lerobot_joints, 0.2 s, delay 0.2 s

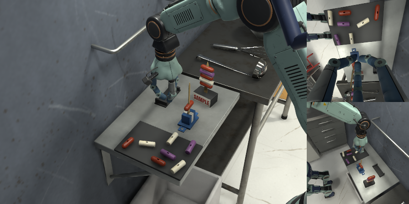R joints 7 25 91 0 57 22, 503 -64 979, -4 -1 -100, 87 -49 -3, 8, tips 0 -12 147, 10 6 146, -10 6 146. Torso joints 263. Base. Camera -53 632 1718, 50 -57 -65, -77 -64 -4
{"j1.pos": 6.9, "j2.pos": 25.3, "j3.pos": 91.3, "j4.pos": 0.4, "j5.pos": 56.9, "j6.pos": 21.9, "grip.pos": 5, "thumb_x.pos": 0.0, "thumb_y.pos": -12.4, "thumb_z.pos": 146.9, "index_x.pos": 10.0, "index_y.pos": 5.8, "index_z.pos": 146.2, "middle_x.pos": -10.1, "middle_y.pos": 5.7, "middle_z.pos": 146.3, "t1.pos": 262.9, "forward.pos": 0.0, "left.pos": 0.0, "turn_left.pos": 0.0}

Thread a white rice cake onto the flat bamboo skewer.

{"j1.pos": 0.7, "j2.pos": 31.3, "j3.pos": 91.7, "j4.pos": 0.2, "j5.pos": 49.8, "j6.pos": 45.5, "grip.pos": 27, "thumb_x.pos": 0.0, "thumb_y.pos": -27.1, "thumb_z.pos": 147.0, "index_x.pos": 23.2, "index_y.pos": 13.2, "index_z.pos": 146.6, "middle_x.pos": -23.9, "middle_y.pos": 14.0, "middle_z.pos": 146.7, "t1.pos": 262.9, "forward.pos": 0.0, "left.pos": 0.0, "turn_left.pos": 0.0}
